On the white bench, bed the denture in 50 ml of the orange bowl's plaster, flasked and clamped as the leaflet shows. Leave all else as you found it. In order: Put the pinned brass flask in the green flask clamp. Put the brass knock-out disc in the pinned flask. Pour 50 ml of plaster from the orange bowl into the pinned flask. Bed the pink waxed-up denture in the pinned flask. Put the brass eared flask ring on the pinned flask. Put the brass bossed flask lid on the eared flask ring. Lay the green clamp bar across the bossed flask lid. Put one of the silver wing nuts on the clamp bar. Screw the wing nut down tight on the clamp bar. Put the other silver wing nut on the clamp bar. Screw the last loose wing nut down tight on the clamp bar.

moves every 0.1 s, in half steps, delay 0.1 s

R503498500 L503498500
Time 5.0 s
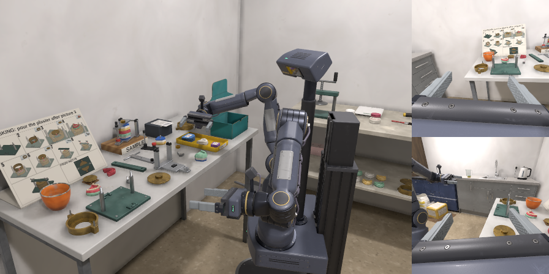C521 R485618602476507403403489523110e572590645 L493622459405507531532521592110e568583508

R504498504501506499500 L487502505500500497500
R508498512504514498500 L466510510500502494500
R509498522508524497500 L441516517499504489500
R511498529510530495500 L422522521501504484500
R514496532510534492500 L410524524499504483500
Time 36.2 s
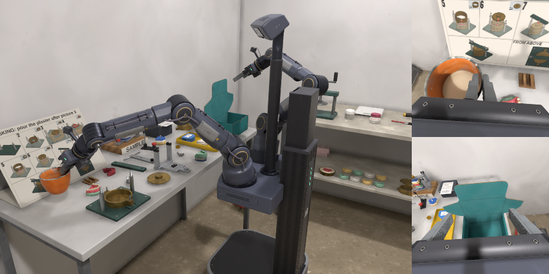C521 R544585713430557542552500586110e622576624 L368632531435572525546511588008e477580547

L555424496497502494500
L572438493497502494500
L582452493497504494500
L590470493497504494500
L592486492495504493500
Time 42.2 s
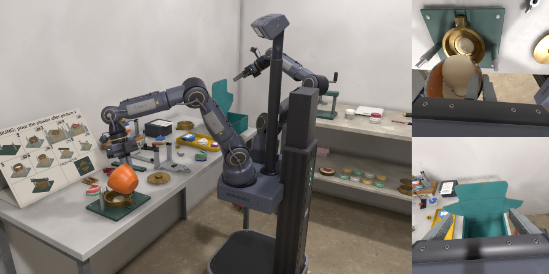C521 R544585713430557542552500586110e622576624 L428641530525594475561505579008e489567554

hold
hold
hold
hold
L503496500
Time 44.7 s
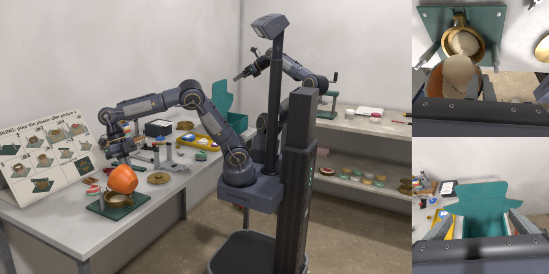C521 R544585713430557542552500586110e622576624 L428641530531591471561504579008e485570555

hold
hold
hold
L501498501499500499500
L500498503498500496500
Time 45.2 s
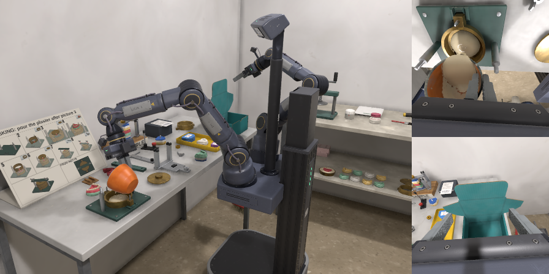C521 R544585713430557542552500586110e622576624 L428641530531590471561504579008e485570555

L500498503497500494500
hold
L501498501497502497500
L501498501497500497500
L500498503496500496500
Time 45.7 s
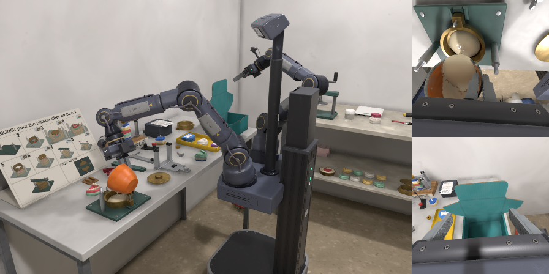C521 R544585713430557542552500586110e622576624 L427642530535589469561503579008e483571555

hold
hold
hold
hold
hold
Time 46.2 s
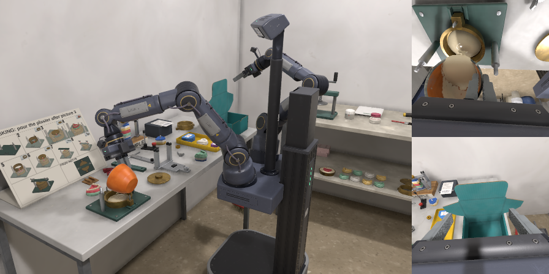C521 R544585713430557542552500586110e622576624 L427642531536588468561503579008e482571556

L501498501499500499500
L501498501497500497500
hold
L501498501497500497500
hold
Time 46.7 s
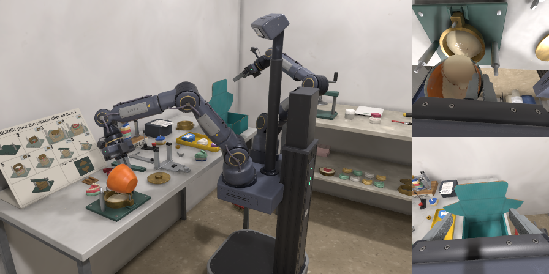C521 R544585713430557542552500586110e622576624 L427642531537587467561503579008e481572556

L500498503499500499500
L501496501499500499500
hold
L503494500503500508500
L507492498512500519500
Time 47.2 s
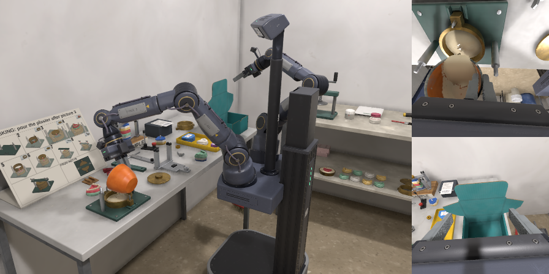C521 R544585713430557542552500586110e622576624 L427642531536587468561503579008e482572556

L510490495517500526500
L510490495518500530500
L508490497517500532500
L508488497517500532500
L507490498517500529500
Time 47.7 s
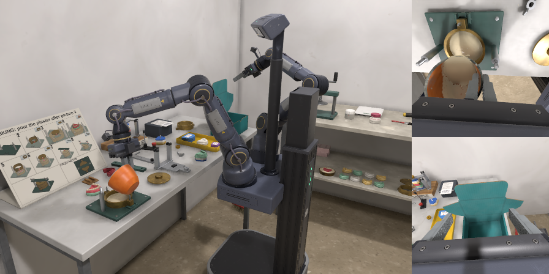C521 R544585713430557542552500586110e622576624 L429640529511598483560507579008e497564553

L507492498514500523500
L503494500509500514500
L501494501503498506500
hold
L501498501
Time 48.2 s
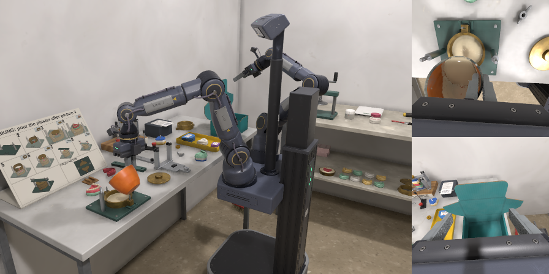C521 R544585713430557542552500586110e622576624 L430639529500600490559508581008e503561554

hold
hold
hold
L501500501
hold
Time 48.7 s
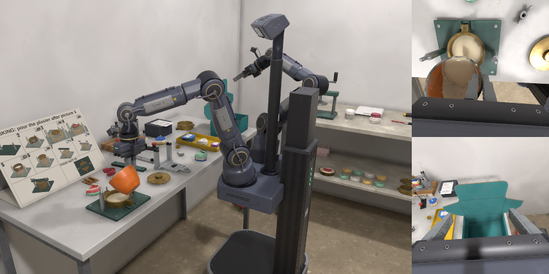C521 R544585713430557542552500586110e622576624 L430639529500600490559508580008e503561554

hold
hold
hold
hold
L503496500503502506500
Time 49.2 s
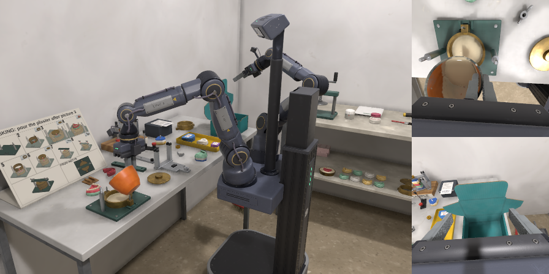C521 R544585713430557542552500586110e622576624 L430640529500600490559508581008e503561554

L503494500508502512500
L504492498511500521500
L504490498514500526500
L506490500517500529500
L504492498518500530500
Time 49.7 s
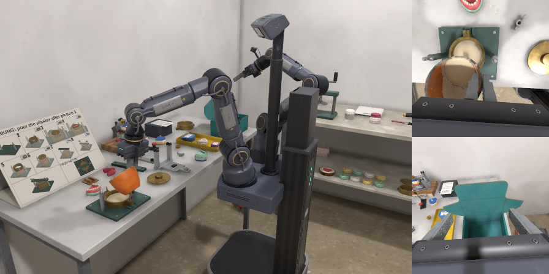C521 R544585713430557542552500586110e622576624 L430638529481598502558509581008e511558555

L503492500520500532500
L501492501520500532500
L501490501518500530500
L501490501517500526500
L503488500512500522500
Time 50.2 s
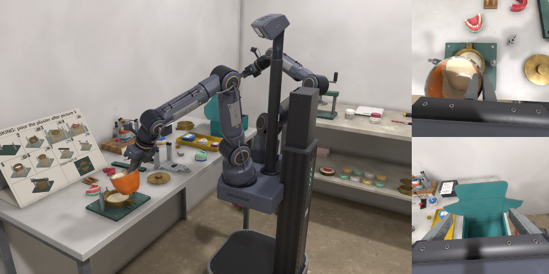C521 R544585713430557542552500586110e622576624 L431637529455587519555510583008e518556558

L501484496508498515500
L487468494505498510500
L469454493503498506500
L446450497502498504500
L432452500503498506500
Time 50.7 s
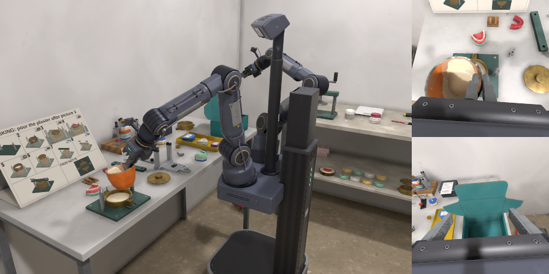C521 R544585713430557542552500586110e622576624 L424628527447582522553511584008e516557557

L421454504503498506500
L417458505502498507500
L415466507502496507500
L415472507503496508500
L413478510505498507500
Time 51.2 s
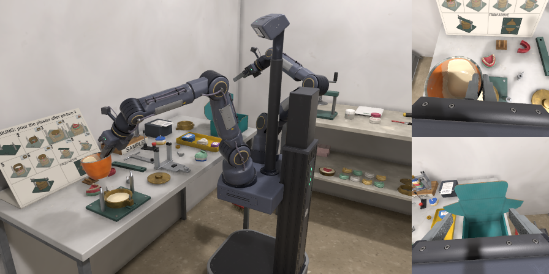C521 R544585713430557542552500586110e622576624 L402619528443579524550511586008e503562552

L414486508505498507500
L413498510502496507500e438538482
L414508508502496507500e440542483
L420522508502496507500
L424536509503496508500
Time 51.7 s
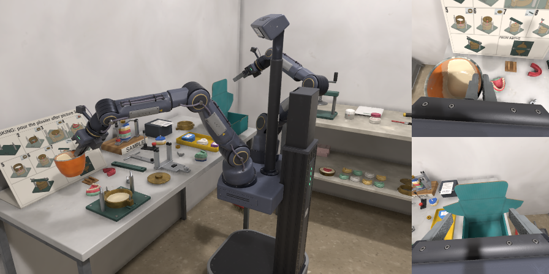C521 R544585713430557542552500586110e622576624 L379620530438575525548511587008e486572548

L434554507503496508500
L446566505502498507500
L462574503502498507500
L473578503502496507500
L485580502502496507500
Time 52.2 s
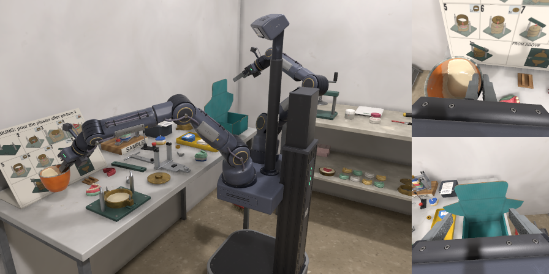C521 R544585713430557542552500586110e622576624 L365638531433570525545511589008e475582545

L493578502502498507500
L497562500
L500542500
L503522503
hold
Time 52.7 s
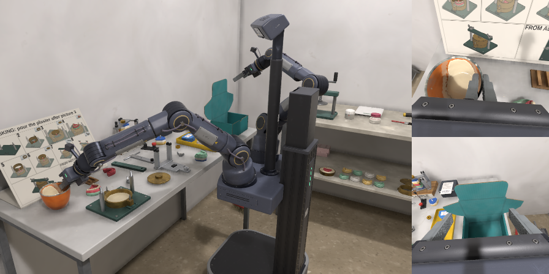C521 R544585713430557542552500586110e622576624 L363653531431568525544511589008e473587543

hold
hold
hold
L501498499500498500518
hold
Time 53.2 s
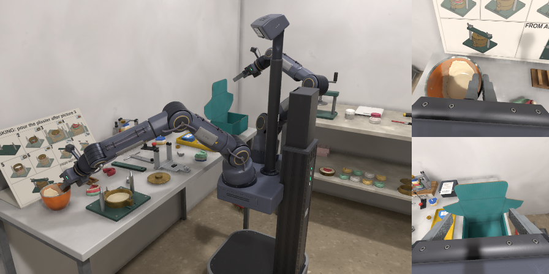C521 R544585713430557542552500586110e622576624 L363653531431568525543511589008e473587542

hold
L503498500500500500500
hold
hold
hold
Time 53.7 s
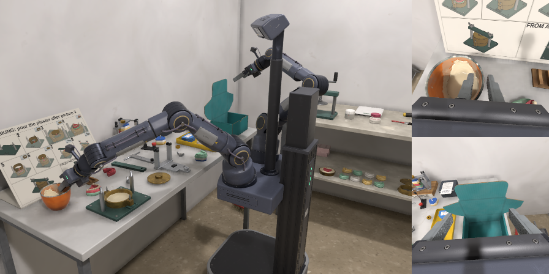C521 R544585713430557542552500586110e622576624 L364654531431568525543511590026e473587542

hold
hold
hold
L501496501
hold
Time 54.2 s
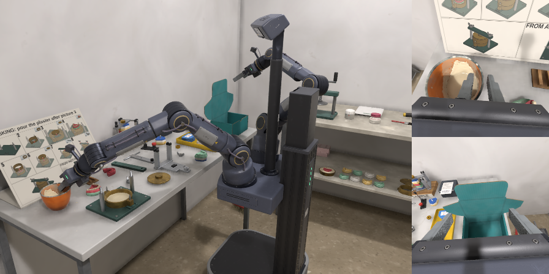C521 R544585713430557542552500586110e622576624 L364653531431568525543511590026e473587542

hold
L504494501
L518476495500498500500
L538452488501492499540
L556430483501486496540
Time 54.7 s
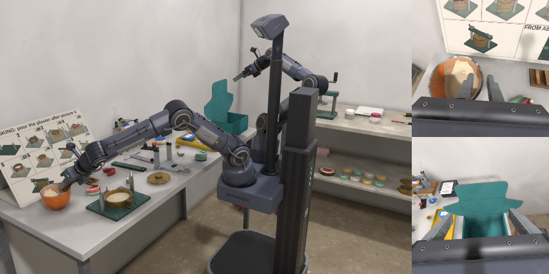C521 R544585713430557542552500586110e622576624 L367649530431568523541511591026e477582543

L564418483503482494540
L570418488504480493540
L576422497504480493536
L574446511504482493500
L565474527503484494500
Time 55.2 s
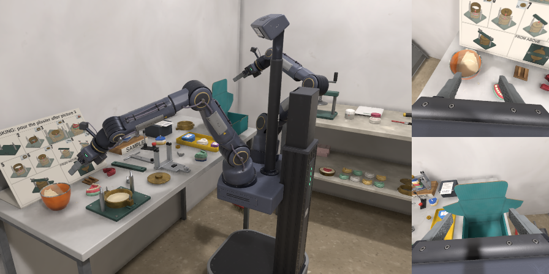C521 R544585713430557542552500586110e622576624 L385630528431571513525506597080e495566551

L549516547504482496500
L531552558504482496500
L514578562504480493500
L501586558504480493500
L493574543504484496500
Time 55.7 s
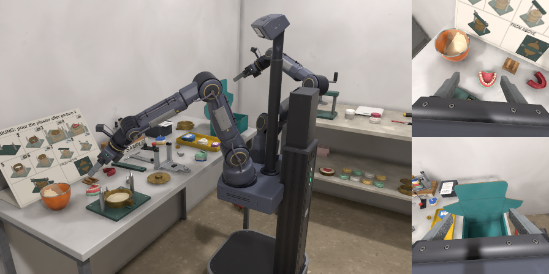C521 R544585713430557542552500586110e622576624 L393643542433575504508502600080e499562555

L491554527503488497500
L494530513
hold
hold
hold
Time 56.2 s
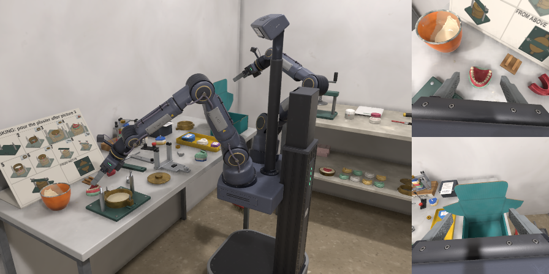C521 R544585713430557542552500586110e622576624 L391651545434575501502500600080e494564556

L494512500501506501500
L486528501501512501500
L479542500500516500500
L475544504500516500500
L475538504
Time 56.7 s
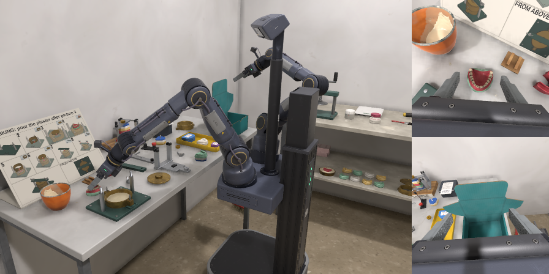C521 R544585713430557542552500586110e622576624 L387659545435575508512500599080e488569551

L479526505500504500500
L487514505
hold
hold
L503496500500498500494
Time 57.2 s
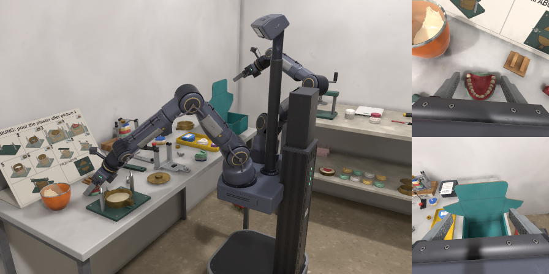C521 R544585713430557542552500586110e622576624 L383663546435575510514500599080e484573550

hold
L501498501500500500500
hold
L501498501500500500494
hold
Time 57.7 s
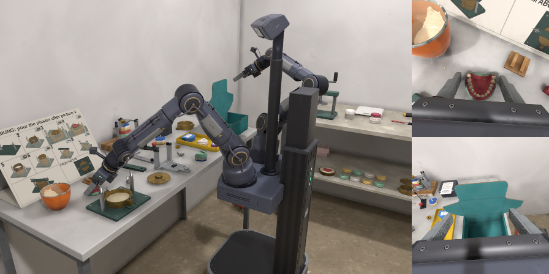C521 R544585713430557542552500586110e622576624 L383663546435576509514500599068e484572550

L501498501500500500494
hold
L501498501500500500494
hold
L501498501500500500494
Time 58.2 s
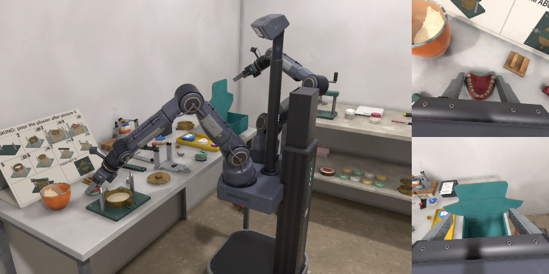C521 R544585713430557542552500586110e622576624 L383663546435576509514499599061e484572550

hold
hold
L503472500500504500500e514492494
L508446497500508500500
L523422486499512501500
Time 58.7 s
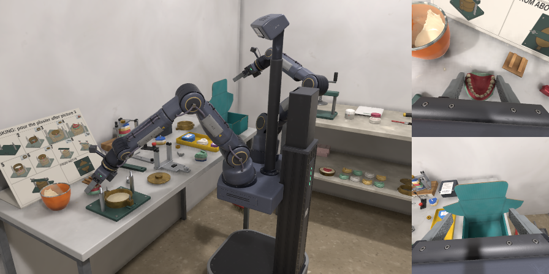C521 R544585713430557542552500586110e622576624 L384658545436576511516499599061e487571550

L540416477500518500500
L556424465500522500500
L569440454500522500500
L577460448500520500500
L582476445500522500500
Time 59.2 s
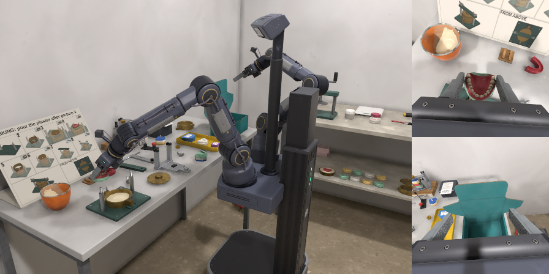C521 R544585713430557542552500586110e622576624 L399641535438576522533500594061e501564549

L578506450500522500500
L567532456500520500500
L545548471500516500500
L525552485500512500500
L510534495
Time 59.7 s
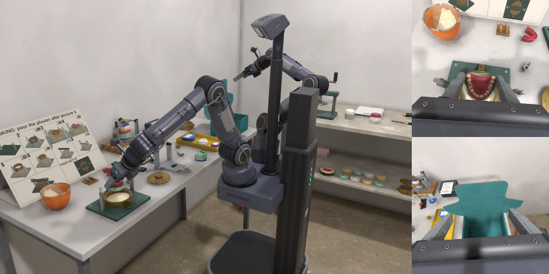C521 R544585713430557542552500586110e622576624 L414649525443575532549500587061e502565546

hold
L501498501500500500500
hold
hold
L501510501500502500500
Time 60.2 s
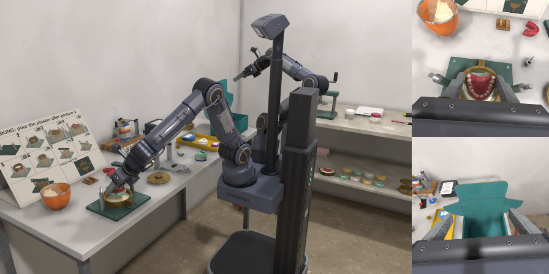C521 R544585713430557542552500586110e622576624 L414651525443575533549500587061e502565545

L500522503499504499500
L500526503
L500522503
L501520501
L501520501
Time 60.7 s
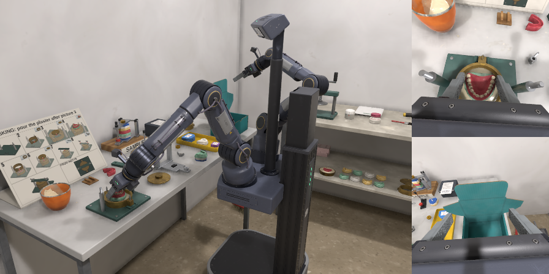C521 R544585713430557542552500586110e622576624 L414657525444576533551500586061e499567543

hold
L501504501
hold
L501498501500500500500
hold
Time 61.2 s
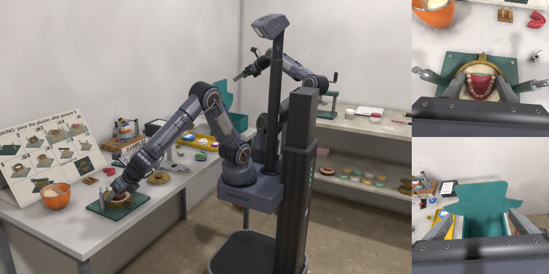C521 R544585713430557542552500586110e622576624 L414659525444576534551499586061e498568542

hold
hold
L501500501500500500510
L501500501500500500504
hold
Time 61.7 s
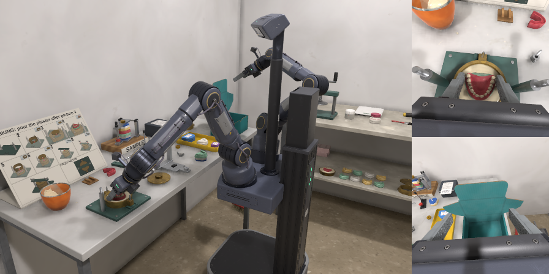C521 R544585713430557542552500586110e622576624 L414659525444576534551499586061e498568542

hold
hold
hold
hold
hold
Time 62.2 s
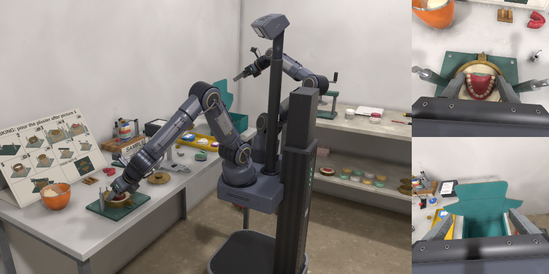C521 R544585713430557542552500586110e622576624 L414659525444576534551499586065e498568542

L512482492
L526462486500500500540
L536444487500504500540
L541436494499508499540
L545430519499512499540
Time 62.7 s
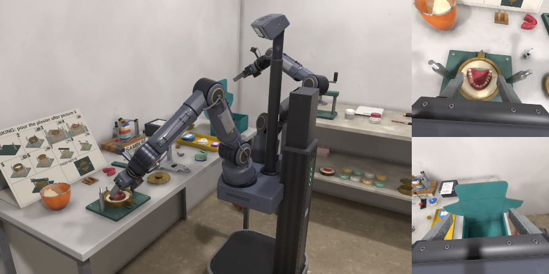C521 R544585713430557542552500586110e622576624 L421649523445576535553499585078e504564546

L548430549499514499532
L544440576499516499500
L540450593499518499500
L534464602498518496500
L530472601498516496500
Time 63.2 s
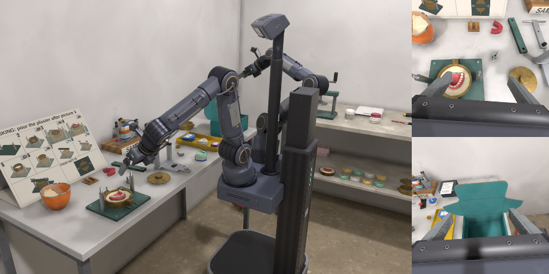C521 R544585713430557542552500586110e622576624 L432634542452577541565500576110e518556559

L529476605499518499500
L527480606499518499500e544490538
L525484606499518499500
L523488608499516499500
L523488611499518499500
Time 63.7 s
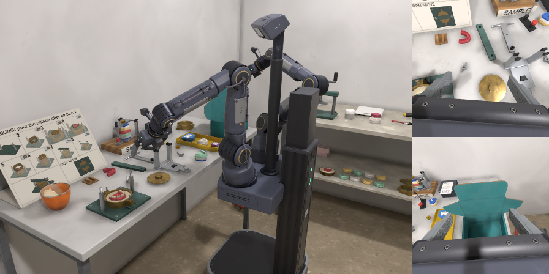C521 R544585713430557542552500586110e622576624 L438630570460579546576500565110e530553568

L522490609500518497500
L520492608500516497500
L520494608499516499500
L521496611499518499500
L519498607499518499500e497500494
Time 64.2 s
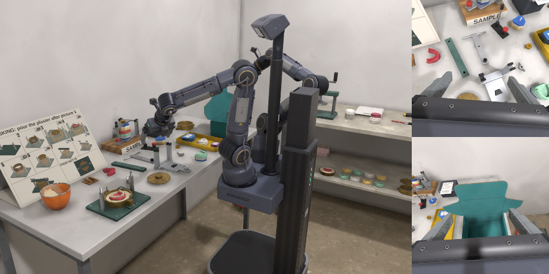C521 R544585713430557542552500586110e622576624 L444628599469580551585500553110e535553568

L519498607499516499500e487500494
L518500605499516499500e478500485
L518500608499518499500
L516502607499518499500
L516504601497516500500
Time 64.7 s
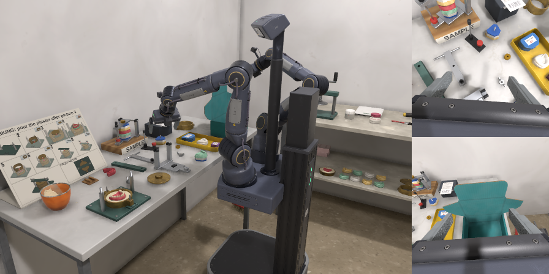C521 R544585713430557542552500586110e622576624 L449628628478582553592499539110e527554564

L514502594497514500500
L514500594500514500500e370544435
L511500594503514500500e362552458
L512506600500516500500e367548500
L513508601497514500500e393536540
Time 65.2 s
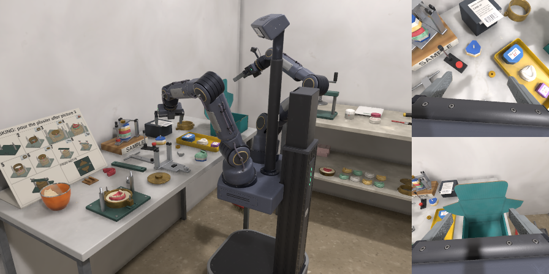C521 R544585713430557542552500586110e622576624 L452629653486583554597500525110e495564553

L518508605497516500500e418522569
L518508608497516500500e440514586
L516508607497516500500e458508594
L516510607499518501500e472508599
L516510607500518500500e481508601
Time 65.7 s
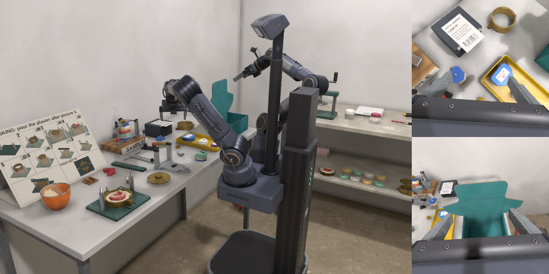C521 R544585713430557542552500586110e622576624 L456632682495585553599500511110e479569576

L516510604500516500500e483516601
L516512607499516501500
L515514603499516501500
L515518606499518501500
L513520601499516501500
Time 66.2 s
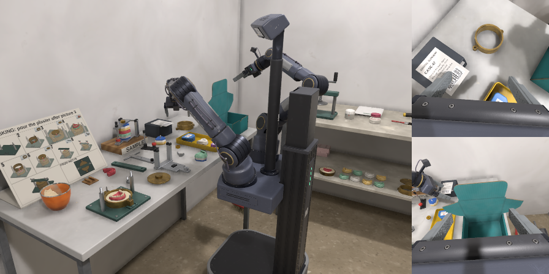C521 R544585713430557542552500586110e622576624 L460637710503586551600500495110e474577604

L514524600500516500500
L513528601500516500500
L511532586499514501500
L510534563499512501500
L506528538500508500500
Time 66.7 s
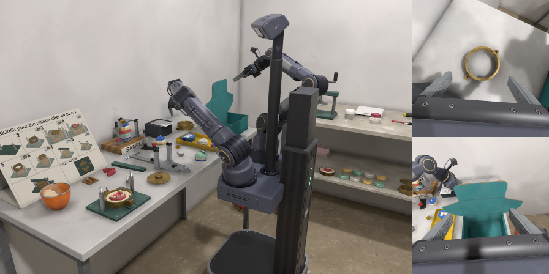C521 R544585713430557542552500586110e622576624 L463645734510587549598500481110e476593629

L502512515
hold
hold
hold
hold
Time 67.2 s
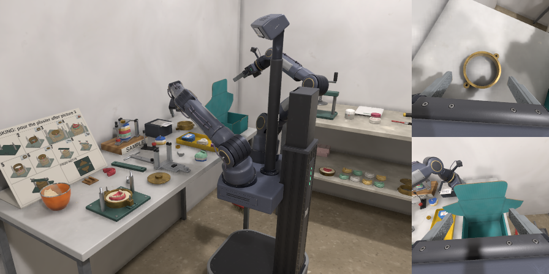C521 R544585713430557542552500586110e622576624 L463647736510587549598500480110e476595632

hold
L500498494e491502495
hold
hold
hold
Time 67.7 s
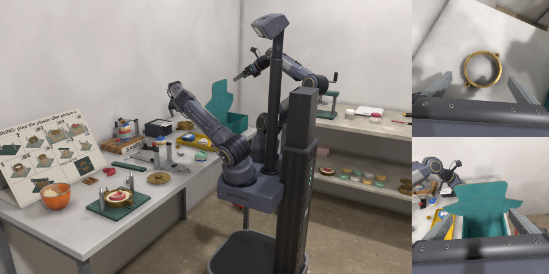C521 R544585713430557542552500586110e622576624 L463647736510587549598500480110e475596631

hold
L509520505501502501500
L515544513501504501500
L516556520
L511552524
